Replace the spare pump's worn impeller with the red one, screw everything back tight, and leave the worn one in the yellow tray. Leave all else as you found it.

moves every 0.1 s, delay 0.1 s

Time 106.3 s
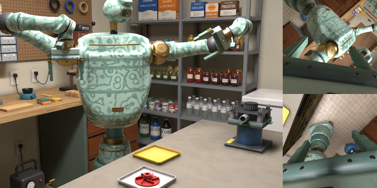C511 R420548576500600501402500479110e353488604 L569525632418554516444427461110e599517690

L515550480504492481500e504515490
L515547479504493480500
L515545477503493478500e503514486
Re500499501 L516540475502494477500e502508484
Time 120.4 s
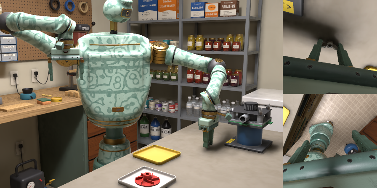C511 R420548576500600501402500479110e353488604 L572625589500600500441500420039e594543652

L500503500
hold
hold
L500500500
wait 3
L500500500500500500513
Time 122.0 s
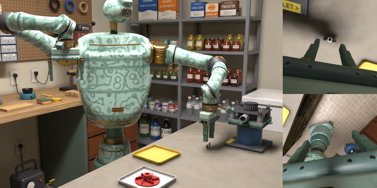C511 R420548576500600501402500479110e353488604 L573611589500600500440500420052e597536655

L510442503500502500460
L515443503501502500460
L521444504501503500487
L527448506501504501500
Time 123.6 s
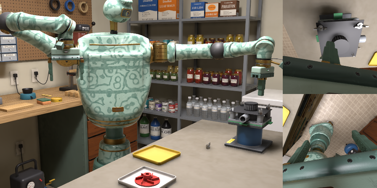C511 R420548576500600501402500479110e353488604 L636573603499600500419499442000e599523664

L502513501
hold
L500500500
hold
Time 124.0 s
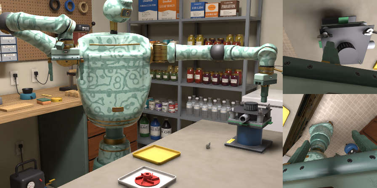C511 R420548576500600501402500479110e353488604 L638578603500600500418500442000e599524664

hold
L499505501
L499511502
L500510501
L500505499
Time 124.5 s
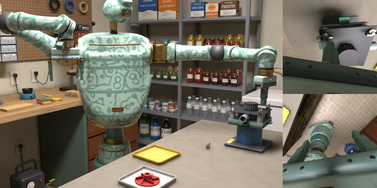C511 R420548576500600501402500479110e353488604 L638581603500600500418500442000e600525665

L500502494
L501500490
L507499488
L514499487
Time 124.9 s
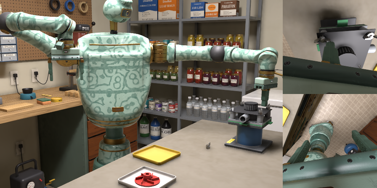C511 R420548577500600501402500479110e353488604 L639582600499600501419500442000e599525660

L519499491
L521500499
L518499510
L514499518
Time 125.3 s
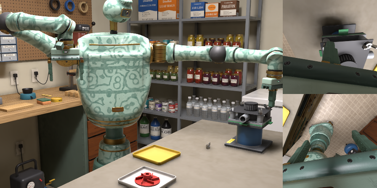C511 R420548576500600501402500479110e353488604 L646581599499600500418499442000e596525650

L506500522
L497500522
L487499517
L481499513
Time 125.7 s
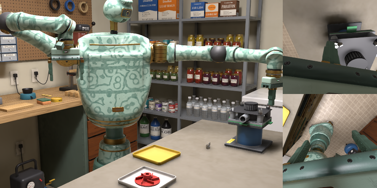C511 R420548576500600501402500479110e353488604 L646581607500600500418500442000e599525662

L478499501
L480499490
L486500481
L495499478e496497479
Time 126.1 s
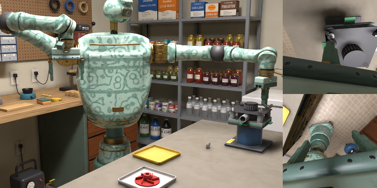C511 R420548576499600501402500479110e354488604 L639581604500600500418500442000e600525665

L506499480e494496472
L514499483
L519499492
L521500502
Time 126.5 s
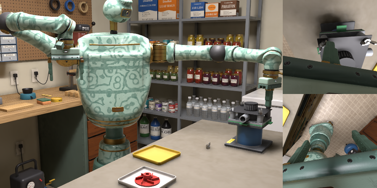C511 R420548576500600501402500479110e353488604 L643581597499600501418500442000e597524652

L517499512499500499500
L512499519
L504499522
L494500521
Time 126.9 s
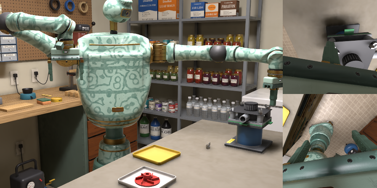C511 R420548576500600501402500479110e353488604 L648581604500600499418499442000e598524656

L485499515
L480499511
L479499498
L482500488
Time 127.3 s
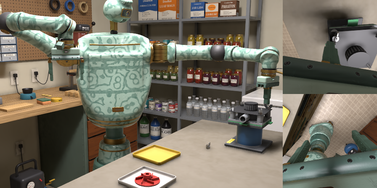C511 R421548577499600501402500479110e354488604 L641581607501600499419500442000e600524667

L488499481
L497499478
L507499481
L515499485
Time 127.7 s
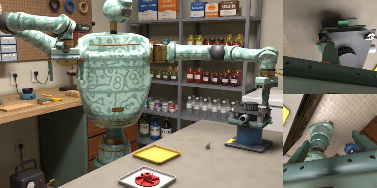C511 R420548577500600501402500479110e353488604 L640581600500600500418500442000e598524659

L520500494
L520500504
L516500515
L511500521
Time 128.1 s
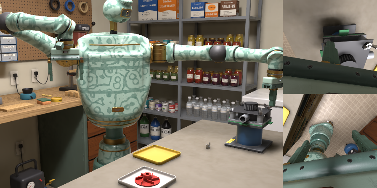C511 R420548576500600501402500479110e353488604 L647581600499600500418499442000e596524651

L501500522
L491499520
L483499515
L479498507
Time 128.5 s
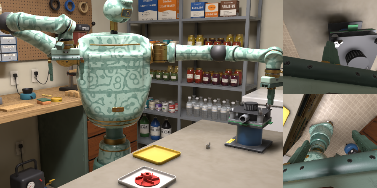C511 R420548576500600501402500479110e353488604 L645581607501600499418500442000e600524665

L480499495
L483499485
L490499480
L499499478
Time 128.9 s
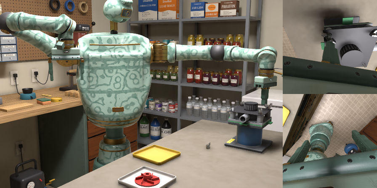C511 R420548576499600501402500479110e353488604 L639581603500600500418500442000e599524664

L509499482
L516499485
L520500496
L520500507
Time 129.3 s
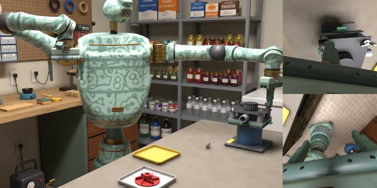C511 R420548576500600501402500479110e353488604 L644581597499600500418499442000e596524652

L515499517
L509500522
L499500522
L490499519
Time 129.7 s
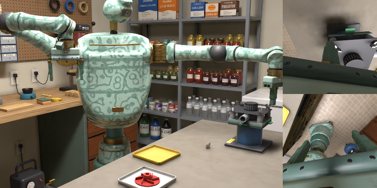C511 R420548576499600501402500479110e353488604 L647581604500600499418500442000e598524658

L482499513
L477499503
L480499492
L484499484
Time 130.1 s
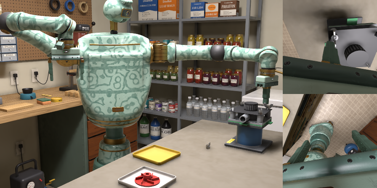C511 R421548577499600501402500479110e354488604 L640581607501600500419500442000e600524667

L490499486
hold
L499500500
hold
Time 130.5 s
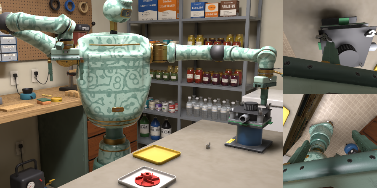C511 R420548576500600501402500479110e353488604 L638580603500600500418500442000e600524665

hold
L500496501
L500492502
L501491502
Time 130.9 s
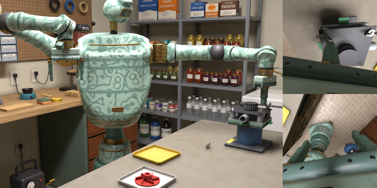C511 R420548576500600501402500479110e353488604 L638579603500600500418500442000e600524665

L502493501500500500540
L505497500500501500540
L508499499500503500540
L509499498500503500515
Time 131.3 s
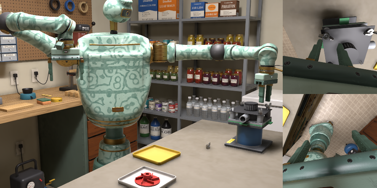C511 R420548576500600501402500479110e353488604 L640577603500600500417500444050e599523663

L509499498500503500500
L507499499
L505500499
L502504500500501499500
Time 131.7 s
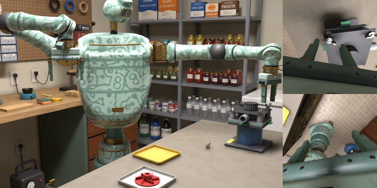C511 R420548576500600501402500479110e353488604 L643577603500600500416499446054e599523660

L500509501
L500512501500500500500
L500513500
L499509500
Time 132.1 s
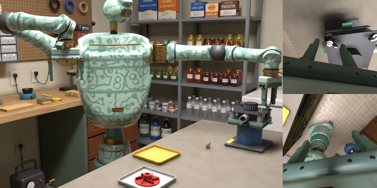C511 R420548576500600501402500479110e353488604 L643582603500600500415500447054e599525660

L499504500
L500501501
hold
hold
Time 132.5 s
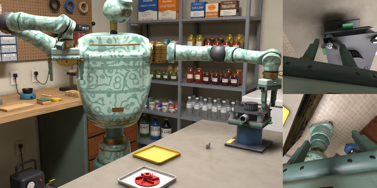C511 R420548576500600501402500479110e353488604 L643583603500600500415500447054e599525660

L500499500500500500479
hold
hold
hold
L499500501500491500500
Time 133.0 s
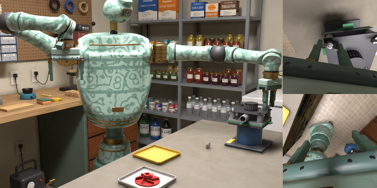C511 R420548576500600501402500479110e353488604 L643583603500600500415500447039e599525660

L499500501500470500494
L499500501501453500500
L499500500501446500500
L499499500501453500500
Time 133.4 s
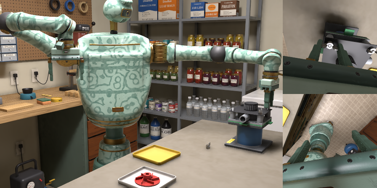C511 R420548576500600501402500479110e353488604 L643583603500600500451500413039e599526660

L499497500500474500500
L499495500500493500500
hold
hold
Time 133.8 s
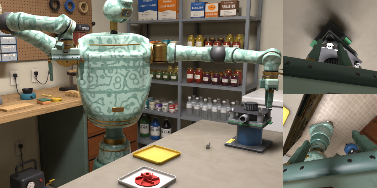C511 R420548576499600501402500479110e353488604 L643582603500600500482500402039e599526660

hold
L499492500
L500485501
L500477503
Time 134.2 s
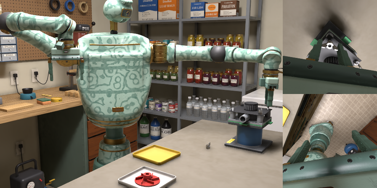C511 R420548576499600501402500479110e353488604 L643579603500600500482500402039e599525660

L501475507500502500500
L505483519500507500500
L509496532500512500500
L511513541500515501500
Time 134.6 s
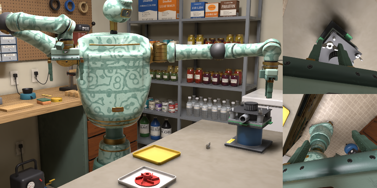C511 R420548576500600501402500479110e353488604 L645572610501600500472500404039e600522667

L512528543500516501500
L511538540500515500500
L509543536500513500500
L508546531499511500500
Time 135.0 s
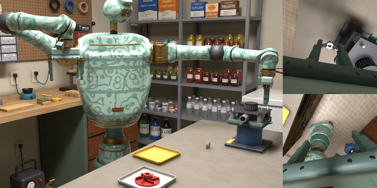C511 R420548576500600501402500479110e353488604 L650588627500600501451500413039e600526679

L507549526499509500500
L506551521500507499500
L505553515500506499500
L503549509
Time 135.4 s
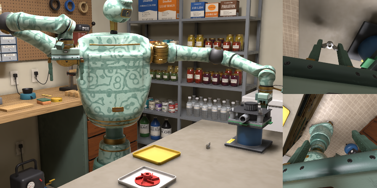C511 R420548576500600501402500479110e353488604 L652611637499600501441500419039e600530679

L501542504499501499500e499513483
L500530501
L500519500
L500512501
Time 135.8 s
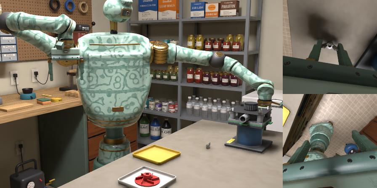C511 R420548576500600501402500479110e353488604 L653625638500600500441500420039e600536673

L500506500
hold
hold
hold
L500500500500500500513
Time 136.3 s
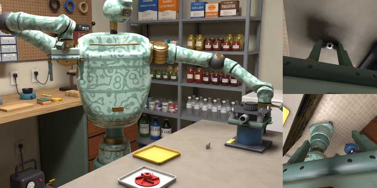C511 R420548576500600501402500479110e353488604 L653626638500600500441500420039e599536672

hold
hold
L499500500
L499496500
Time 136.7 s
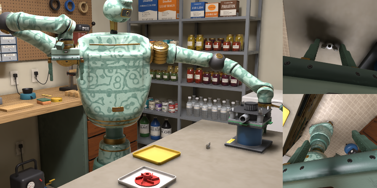C511 R420548576500600501402500479110e353488604 L653627638500600500441500420052e599536672

L500488501
L500476500
L500463499
L498453497500501501500
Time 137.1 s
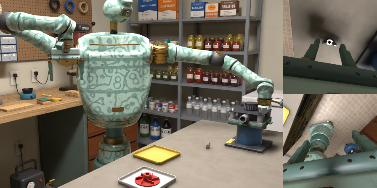C511 R420548576499600501402500479110e353488604 L653617637501600500440500420052e600531678

L495448494
L493446489500502501460
L491446484501503500460
L487448478501503500466
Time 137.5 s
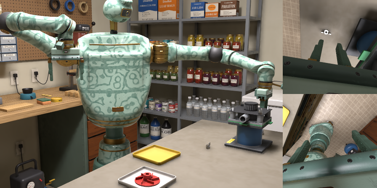C511 R420548576499600501402500479110e353488604 L650594633501600500438500421012e600526684

L484452473500504501500
L482457468500505501500
L479462464501506501500
L476467460501506501500
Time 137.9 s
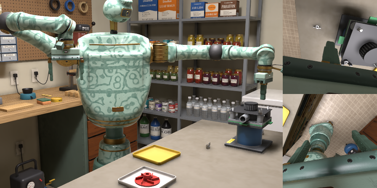C511 R420548576499600501402500479110e353488604 L643575620500600500433500426000e600524679

L474473456500507501500
L473479453500508500500
L472486452500508500500
L472494452500507500500e494492461
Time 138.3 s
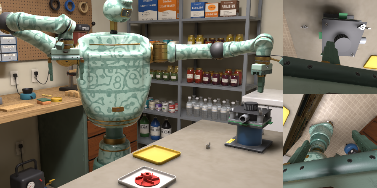C511 R420548576499600501402500479110e353488604 L631565600500600500425500434000e599521664

L472502452500507500500
L476513458500507500500
L481526467500506500500
L488529479
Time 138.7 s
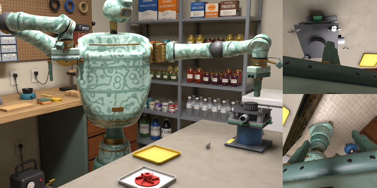C511 R420548576499600501402500479110e353488604 L621571582500600501419501441000e595521649

L495525492499501500500
L499516500
hold
L500501500
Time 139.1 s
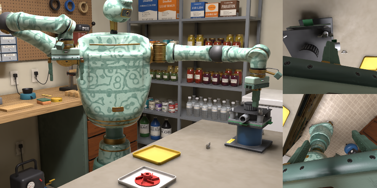C511 R420548576500600501402500479110e353488604 L619578580500600500418500442000e595525648

hold
hold
L500504501
L500509500
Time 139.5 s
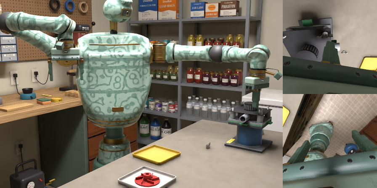C511 R420548576500600501402500479110e353488604 L619579580500600500418500442000e595525648

L500508498
L500504496
L501502494
L503500491
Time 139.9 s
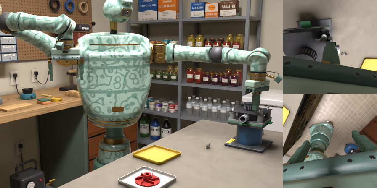C511 R420548576500600501402500479110e353488604 L620581578500600500418500442000e594526645

L508499488
L515499486
L519499491
L521500501
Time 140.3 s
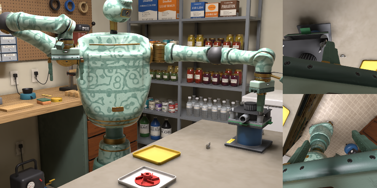C511 R420548576500600501402500479110e353488604 L625582573499600501418500442000e589526636

L518499512
L513499519
L504499522
L494500521500500500500
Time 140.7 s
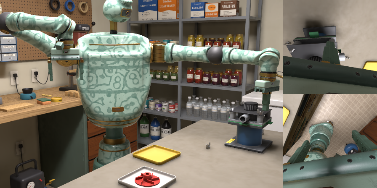C511 R420548576500600501402500479110e353488604 L630581579500600500418500442000e592526641

L485499516
L479499510
L479499498
L482499488
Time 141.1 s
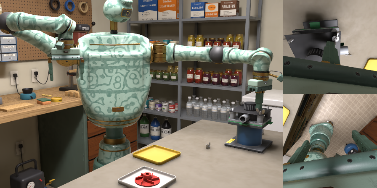C511 R420548577500600501402500479110e354488604 L623581583501600500419500442000e596526650

L487499481
L496499479
L508499481
L516499486
